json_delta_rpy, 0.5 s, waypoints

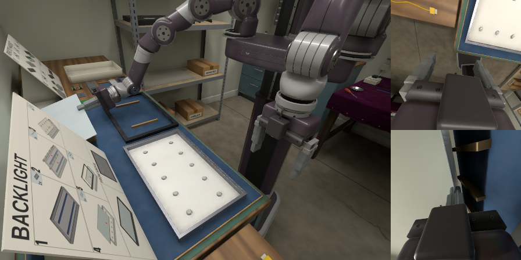R 576 -574 903, 93 -26 -25, -24 7 -97, 2. L 464 157 1012, 0 2 -100, -26 -97 -2, 94. Base. Camera 841 212 1306, -66 -50 -57, -63 78 5

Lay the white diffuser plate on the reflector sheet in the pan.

{"right": {"position": {"x": 0.8, "y": 0.2, "z": 19.4}, "rotation": {"roll": 0.0, "pitch": 0.1, "yaw": 0.1}, "grip": 0.01}, "left": {"position": {"x": -0.1, "y": 0.1, "z": 0.0}}, "base": {"forward": -0.2, "left": 0.4, "turn_left": 0.0}}
